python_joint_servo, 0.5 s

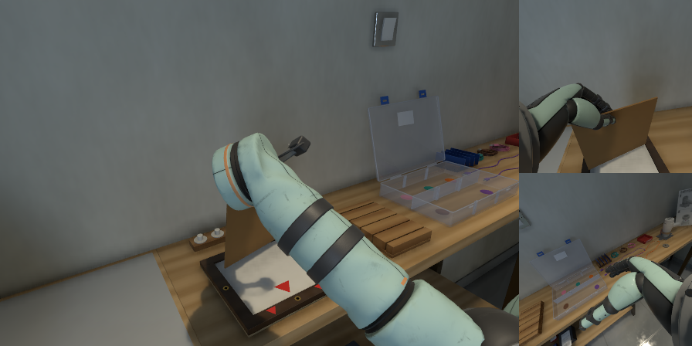R joints 113 80 -32 142 -118 105 -65, 376 -84 347, 23 78 -57, 88 -42 -22, 81, tips 13 -10 103, 18 89 104, 3 90 105. L joints -9 67 67 77 117 -81 32, 394 699 182, 54 -39 -74, -76 -60 -24, 0, tips 13 -35 105, 17 -46 105, 4 -46 105. Torso joints 133. Base. Camera -120 747 413, 92 -11 -37, -13 -99 -5
right.servo_j([1.978, 1.392, -0.563, 2.481, -2.063, 1.832, -1.143])
right.gripper.move(0.081)
right.move_thumb(0.013, -0.010, 0.103)
right.move_index(0.018, 0.089, 0.104)
right.move_middle(0.003, 0.090, 0.105)
left.servo_j([-0.158, 1.170, 1.167, 1.341, 2.050, -1.422, 0.561])
left.gripper.move(0.000)
left.move_thumb(0.013, -0.035, 0.105)
left.move_index(0.017, -0.046, 0.105)
left.move_middle(0.004, -0.046, 0.105)
torso.move(0.133)
base.move(0.000, 0.000, 0.000)

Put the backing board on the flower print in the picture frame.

left.servo_j([-0.164, 1.095, 1.163, 1.407, 1.972, -1.341, 0.598])
left.move_thumb(0.014, -0.049, 0.099)
left.move_index(0.017, -0.038, 0.102)
left.move_middle(0.004, -0.040, 0.102)
